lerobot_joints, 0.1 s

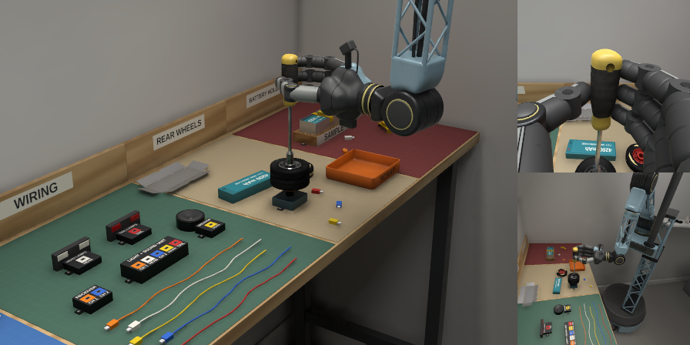R joints -90 48 -1 129 49 -88 87, 281 645 271, 77 64 0, 64 -77 2, 26, tips 0 -26 175, 30 23 178, 0 24 178, -30 19 178. Torso joints 637. Base. Camera -1208 876 712, 92 -10 -39, -11 -99 -2
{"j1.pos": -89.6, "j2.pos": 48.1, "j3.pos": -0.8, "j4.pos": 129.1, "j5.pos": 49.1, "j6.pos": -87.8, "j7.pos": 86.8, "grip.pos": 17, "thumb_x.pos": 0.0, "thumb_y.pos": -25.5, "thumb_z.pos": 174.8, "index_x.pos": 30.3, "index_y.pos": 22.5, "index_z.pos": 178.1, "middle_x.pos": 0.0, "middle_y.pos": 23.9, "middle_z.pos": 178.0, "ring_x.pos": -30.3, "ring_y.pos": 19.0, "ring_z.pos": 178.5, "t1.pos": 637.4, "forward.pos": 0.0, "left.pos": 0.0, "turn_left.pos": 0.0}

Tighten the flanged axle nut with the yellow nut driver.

{"j1.pos": -90.9, "j2.pos": 49.1, "j3.pos": 1.7, "j4.pos": 123.0, "j5.pos": 63.1, "j6.pos": -87.6, "j7.pos": 80.9, "grip.pos": 8, "thumb_x.pos": 0.0, "thumb_y.pos": -1.2, "thumb_z.pos": 163.9, "index_x.pos": 30.3, "index_y.pos": 6.9, "index_z.pos": 172.6, "middle_x.pos": 0.0, "middle_y.pos": 8.3, "middle_z.pos": 172.5, "ring_x.pos": -30.3, "ring_y.pos": 3.8, "ring_z.pos": 172.6, "t1.pos": 636.8, "forward.pos": -0.1, "left.pos": 0.0, "turn_left.pos": 0.0}
